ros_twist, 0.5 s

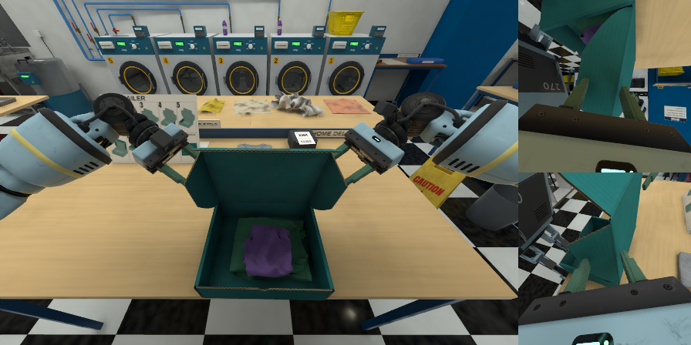R 486 -174 246, -29 79 -53, 88 44 17, 56. L 490 144 241, -32 -78 -54, 87 -47 16, 56. Base. Head 0 42. Camera 190 0 514, 74 0 -67, 0 -100 0

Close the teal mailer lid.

right_twist: {linear: {x: -0.006, y: 0.034, z: -0.003}, angular: {x: 0.00, y: 0.00, z: 0.00}}
right_gripper: {position: 0.056}
left_twist: {linear: {x: -0.007, y: -0.033, z: 0.000}, angular: {x: 0.00, y: 0.00, z: 0.00}}
left_gripper: {position: 0.056}
cmd_vel: {linear: {x: 0.000, y: 0.000}, angular: {z: 0.000}}
head: {pan: 0.00, tilt: 0.00}
